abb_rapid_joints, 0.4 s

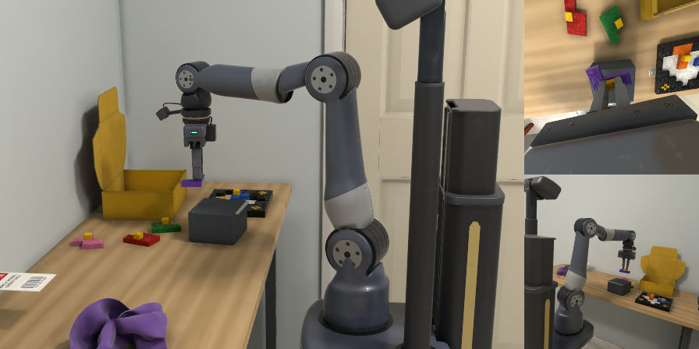R joints 20 15 73 1 92 -26, 436 -138 153, 0 1 -100, 10 -99 -1, 15. Torso joints 280. Base. Camera 75 1483 585, 12 -96 -26, -99 -12 -1
MoveAbsJ [20.5,14.6,73.4,0.6,91.9,-26.2], vmax, fine, tool0;
g_MoveTo 14.7;
Set_torso [280.4];
Set_base [0.0,0.0,0.0];

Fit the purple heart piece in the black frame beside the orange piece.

MoveAbsJ [32.3,18.1,69.1,0.1,92.5,-70.0], vmax, fine, tool0;
g_MoveTo 0.1;
Set_base [0.2,-0.1,0.0];
